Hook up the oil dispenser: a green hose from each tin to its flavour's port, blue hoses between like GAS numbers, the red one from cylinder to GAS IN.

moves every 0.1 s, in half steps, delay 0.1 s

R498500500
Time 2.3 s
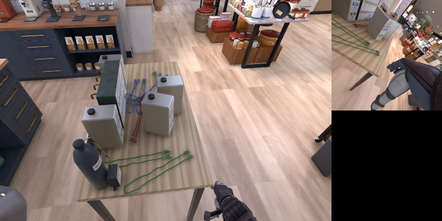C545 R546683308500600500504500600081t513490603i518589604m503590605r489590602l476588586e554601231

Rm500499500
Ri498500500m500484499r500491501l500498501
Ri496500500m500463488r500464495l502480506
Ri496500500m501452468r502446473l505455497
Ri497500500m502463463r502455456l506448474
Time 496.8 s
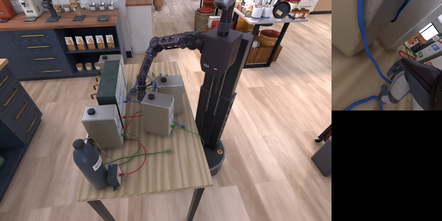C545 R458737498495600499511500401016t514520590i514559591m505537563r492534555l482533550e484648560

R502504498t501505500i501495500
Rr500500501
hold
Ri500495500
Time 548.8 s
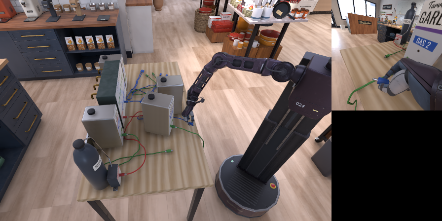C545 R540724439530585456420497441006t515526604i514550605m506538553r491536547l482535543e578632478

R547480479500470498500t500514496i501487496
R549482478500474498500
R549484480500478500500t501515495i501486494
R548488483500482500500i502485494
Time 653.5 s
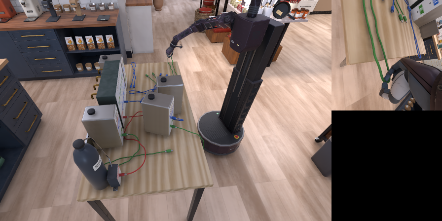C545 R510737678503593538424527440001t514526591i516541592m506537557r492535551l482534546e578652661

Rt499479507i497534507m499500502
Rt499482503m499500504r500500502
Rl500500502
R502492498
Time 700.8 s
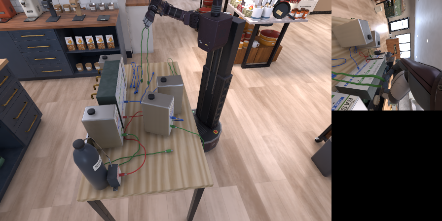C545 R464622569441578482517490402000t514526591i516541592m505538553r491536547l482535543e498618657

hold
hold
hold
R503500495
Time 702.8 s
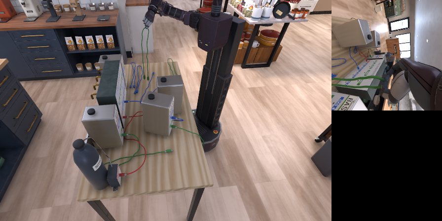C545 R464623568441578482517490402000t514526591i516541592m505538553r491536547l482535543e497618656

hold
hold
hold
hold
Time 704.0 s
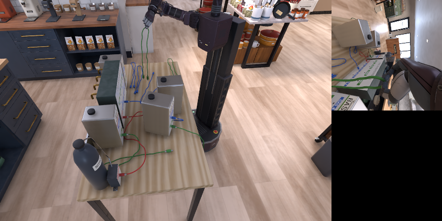C545 R464623568441578482517490402000t514526591i516541592m505538553r491536547l482535543e497618656

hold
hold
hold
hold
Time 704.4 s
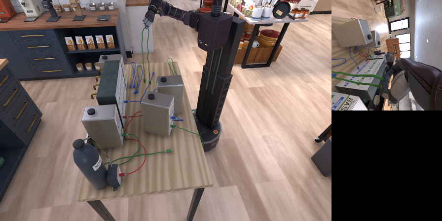C545 R464623568441578482517490402000t514526591i516541592m505538553r491536547l482535543e497618656

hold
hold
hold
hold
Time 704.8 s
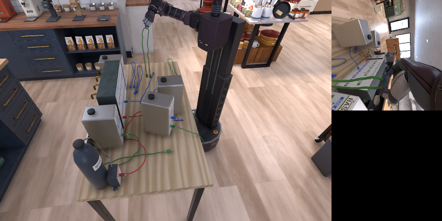C545 R464623568441578482517490402000t514526591i516541592m505538553r491536547l482535543e497618656

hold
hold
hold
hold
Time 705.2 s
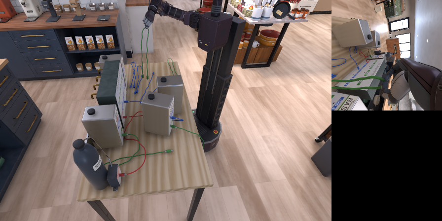C545 R464623568441578482517490402000t514526591i516541592m505538553r491536547l482535543e497618656

B493503500
B481510500
B469516500
B465518500
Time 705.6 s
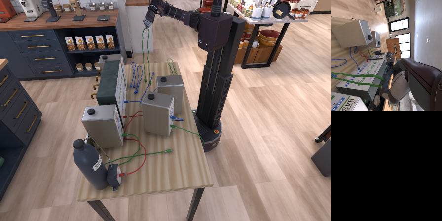C545 R465624569441579482516490402000t514526591i516541592m505538553r491536547l482535543e501618657

B470516500
B483509500
hold
hold
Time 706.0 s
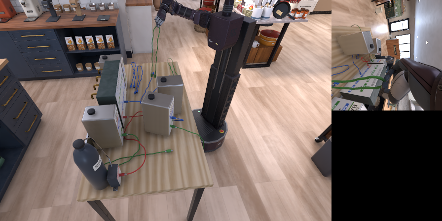C545 R484621571440578482517490402000t514526591i516541592m505538553r491536547l482535543e515618659

hold
hold
hold
hold
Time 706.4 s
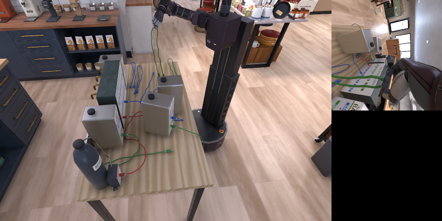C545 R480623570441579482516490402000t514526591i516541592m505538553r491536547l482535543e514618659

hold
hold
R500500498
hold
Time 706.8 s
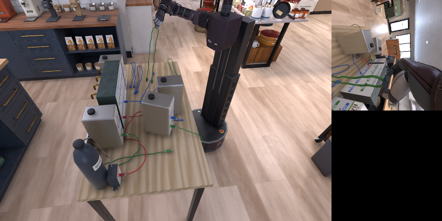C545 R481623571441578482517490402000t514526591i516541592m505538553r491536547l482535543e514618659

hold
hold
hold
hold
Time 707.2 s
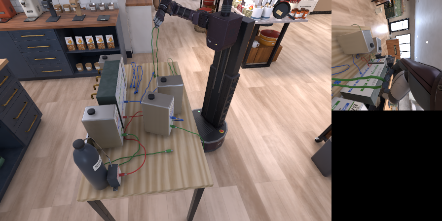C545 R481622571441578482517490402000t514526591i516541592m505538553r491536547l482535543e514618659

hold
hold
hold
hold
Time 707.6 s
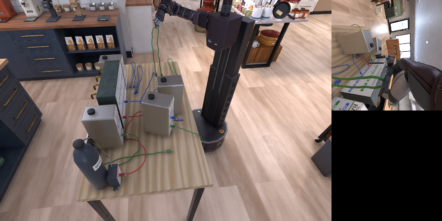C545 R481622571441578482517490402000t514526591i516541592m505538553r491536547l482535543e514618659

hold
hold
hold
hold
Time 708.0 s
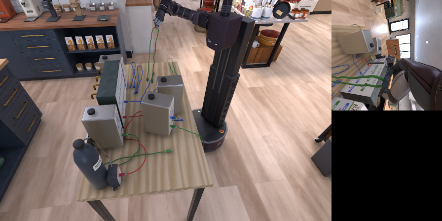C545 R481622571441578482517490402000t514526591i516541592m505538553r491536547l482535543e514618659

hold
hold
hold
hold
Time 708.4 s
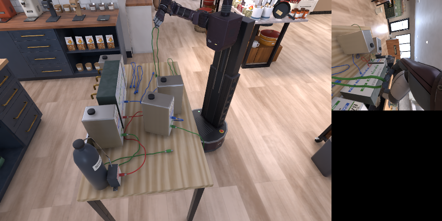C545 R481622571441578482517490402000t514526591i516541592m505538553r491536547l482535543e514618659

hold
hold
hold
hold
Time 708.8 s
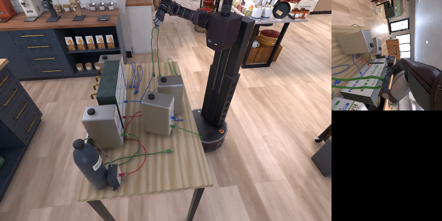C545 R481622571441578482517490402000t514526591i516541592m505538553r491536547l482535543e514618659

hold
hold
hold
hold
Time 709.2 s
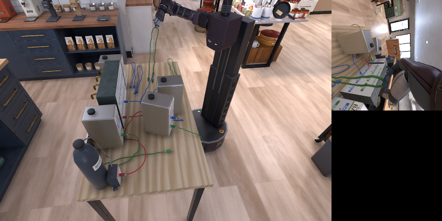C545 R481622571441578482517490402000t514526591i516541592m505538553r491536547l482535543e514618659

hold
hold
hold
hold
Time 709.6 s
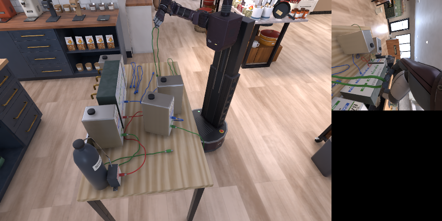C545 R481622571441578482517490402000t514526591i516541592m505538553r491536547l482535543e514618659

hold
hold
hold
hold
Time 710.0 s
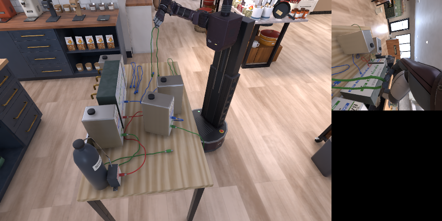C545 R481622571441578482517490402000t514526591i516541592m505538553r491536547l482535543e514618659

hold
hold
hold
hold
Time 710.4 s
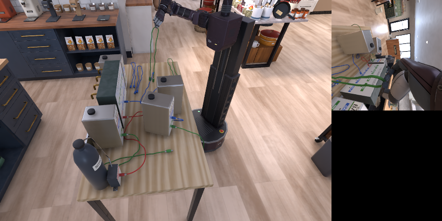C545 R481622571441578482517490402000t514526591i516541592m505538553r491536547l482535543e514618659

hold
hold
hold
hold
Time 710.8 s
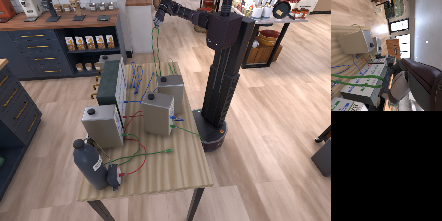C545 R481622571441578482517490402000t514526591i516541592m505538553r491536547l482535543e514618659

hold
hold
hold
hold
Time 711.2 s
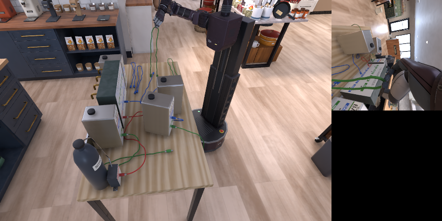C545 R481622571441578482517490402000t514526591i516541592m505538553r491536547l482535543e514618659

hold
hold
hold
R500500500499502494500
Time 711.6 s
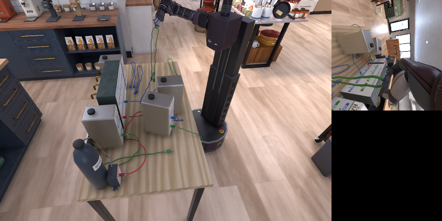C545 R481622571441578482517490402000t514526591i516541592m505538553r491536547l482535543e514618659

R499502504497506484500
R496504511492510471500
R493508516488514460500
R491516518485516454500
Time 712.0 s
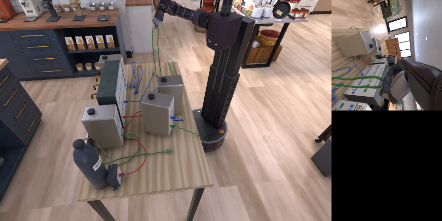C545 R481623572448584482512486402000t514526591i516541592m505538553r491536547l482535543e515618659

R491528516487518456500
R495542517491516465500
R497552519494516477500
R501556528500518488500
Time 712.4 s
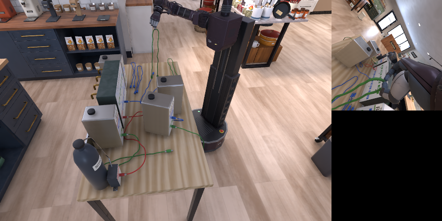C545 R479629576473594478494476403000t514526591i516541592m505538553r491536547l482535543e517620662

R506558540505522495500
R506552552507524497500
R505548560507526495500
R505544566507526495500
